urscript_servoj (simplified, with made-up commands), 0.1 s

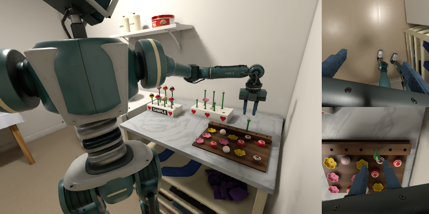R joints 60 54 110 84 -73 -93 -93, -31 -695 156, 0 0 -100, -74 -67 0, 30. L joints 82 58 -74 97 -93 100 -142, 473 317 269, 0 0 -100, 0 -100 0, 110. Torso joints 489. Base. Camera -513 -33 508, 87 -32 -38, -38 -92 -8
right: servoj([1.0508, 0.9491, 1.9234, 1.4647, -1.2721, -1.6192, -1.6197])
right: rq_move(185)
left: servoj([1.4382, 1.0197, -1.2897, 1.6953, -1.6193, 1.7458, -2.4790])
left: rq_move(0)
set_torso([0.489])
set_base([0.000, 0.000, 0.0000])

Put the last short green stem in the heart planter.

right: servoj([1.0476, 0.9511, 1.9318, 1.4561, -1.2716, -1.6121, -1.6158])
